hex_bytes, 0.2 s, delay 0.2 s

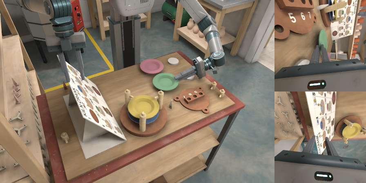R -245 512 598, 6 97 -25, 97 0 23, 44. L 227 776 888, -90 38 -22, -37 -92 -9, 10. Base. Camera 1640, 0 70 71, 100 1 0

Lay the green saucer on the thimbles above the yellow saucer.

8007FC801800800800A7482E96A7CB6AE851804FFF800800800
